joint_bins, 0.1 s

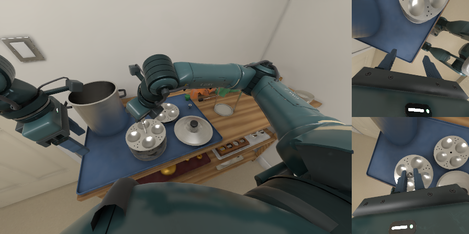R joints 86 32 -76 126 -114 86 59, 420 -26 194, 45 28 -85, 53 -85 1, 17. L joints 88 49 -72 121 -82 97 -2, 380 150 197, 4 -14 -99, -97 -25 0, 70. Torso joints 407. Base. Camera 105 -30 478, 66 -26 -70, -37 -93 0

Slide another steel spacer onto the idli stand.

127 128 127 128 127 127 128 1 128 128 128 128 128 128 128 162 128 128 128 128
